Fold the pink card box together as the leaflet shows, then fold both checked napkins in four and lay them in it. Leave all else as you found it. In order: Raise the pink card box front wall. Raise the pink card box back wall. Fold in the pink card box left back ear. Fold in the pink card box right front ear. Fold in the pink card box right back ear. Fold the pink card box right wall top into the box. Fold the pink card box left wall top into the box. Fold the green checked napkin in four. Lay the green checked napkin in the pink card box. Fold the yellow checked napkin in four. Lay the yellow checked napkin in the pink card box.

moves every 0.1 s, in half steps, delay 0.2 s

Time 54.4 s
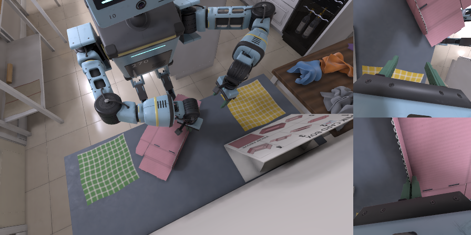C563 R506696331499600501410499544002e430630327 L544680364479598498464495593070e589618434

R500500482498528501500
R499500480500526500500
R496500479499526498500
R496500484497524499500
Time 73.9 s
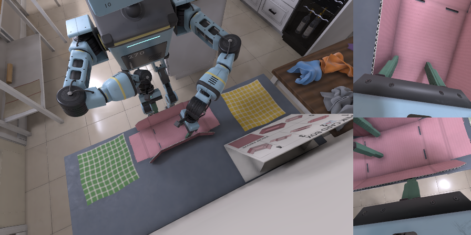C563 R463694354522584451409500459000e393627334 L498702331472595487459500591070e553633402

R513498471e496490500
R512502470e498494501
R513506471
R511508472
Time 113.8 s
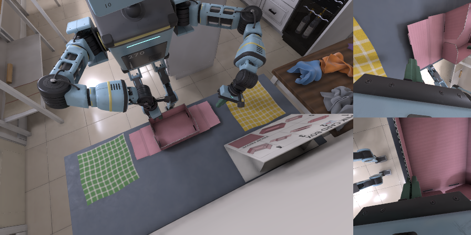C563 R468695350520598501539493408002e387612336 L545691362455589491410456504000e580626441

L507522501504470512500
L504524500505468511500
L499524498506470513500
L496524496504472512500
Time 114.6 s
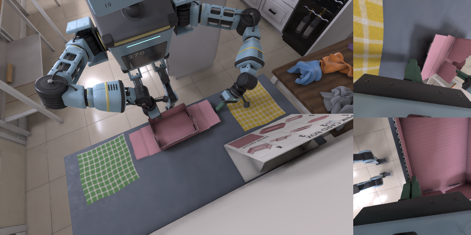C563 R468695350523597502539493408002e385613335 L545701361447582477425442467000e582632447

L475504490
L475502490
L484502495
hold
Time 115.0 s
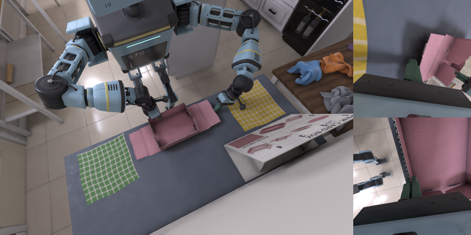C563 R468695350523597502539493408002e385613335 L541701359447582477425442467000e581631444

hold
hold
R503504501501500502500 L494496496
R503508501498500505500 L487490491
R503510501498500505500 L481474489
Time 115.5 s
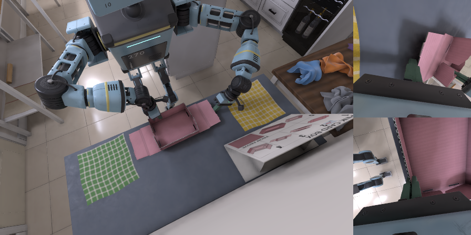C563 R468695350523597502539493408002e385613335 L539702358447582477425442467000e581632443

R505510502499498503500 L478458491
R505510502499498503500 L472450489
R505510502499500503500 L469450487500500500514
L471454486500500500512
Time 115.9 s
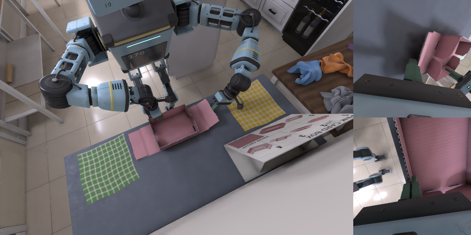C563 R468696350516599500539493408002e389612336 L535695357447582477425442467000e581629442

L471462487500500500526e494478483
L471470487e493480481
Re506498499 L471476487500500500540e493486481
L468482485e492490479
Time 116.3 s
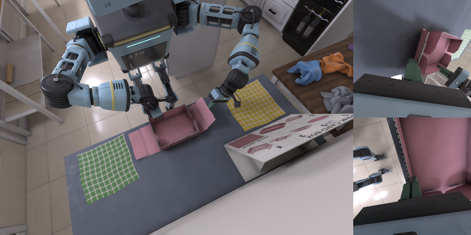C563 R468696350516599499539493408002e390612336 L529686354448582477425443467000e580625439

L464486482500500500540e489490474
R503510501500498500500 L462494483500500500534e488490477
L461496479498500501526
L461502479
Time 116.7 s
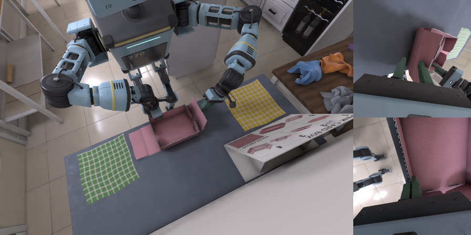C563 R468696350516599499539493408002e390612336 L523682351448582477425443467032e578622435

L461512484
L462514483
L465518484
L471520486
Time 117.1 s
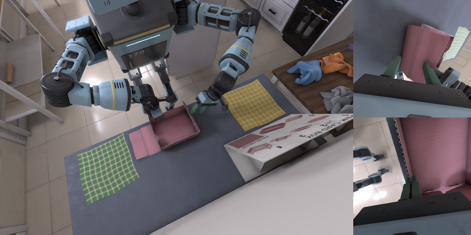C563 R469696350516599499539492408002e391611336 L513683347447582477425443467058e575622429

L477520489
L485522492
L488524495e494506487
L492524497e495502489
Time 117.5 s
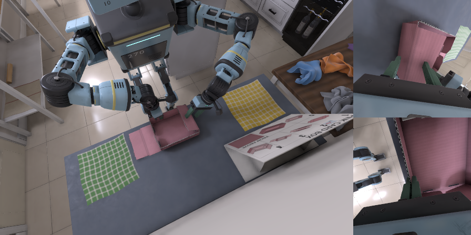C563 R469696350516599499539492408002e391611336 L508687345447582477425442467058e572623424

L496520497
L499510498
hold
hold
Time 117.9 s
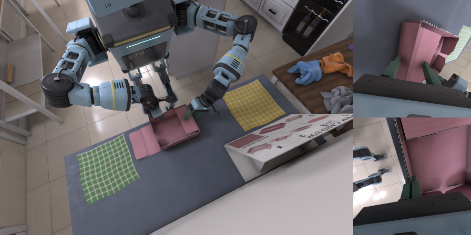C563 R469696350516599499539492408002e391611336 L506691344447582477425442467058e571625422

L499508498505500488496
L499514498511500477500
L502516499513500473496
L502514499514500471500
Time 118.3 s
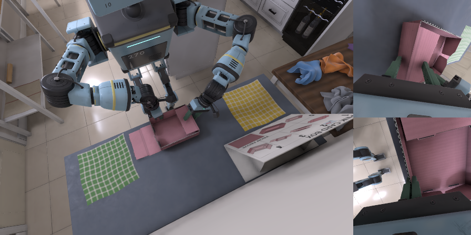C563 R469696350516599499539492408002e391611336 L506691344452585478422447466054e570624421

L504514500513500469496
L507514501513500469500
L510512502513500471496e463472465
L510512502512500474500e460470469
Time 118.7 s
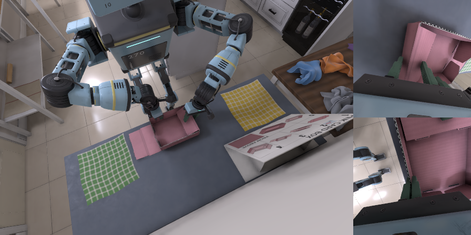C563 R469696350516599499539493408002e391611336 L506694344471595487413468462047e563617413

L511510504510500475496e463478471
L511510504511500477500
L511508504510500479496
L510508502509500482500
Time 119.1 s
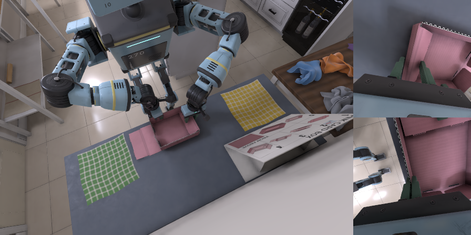C563 R469696350516599499539493408002e391611336 L507695344490599495409488460040e555611406

L508508503505500488496
L505508502
L505506502500500500496
hold
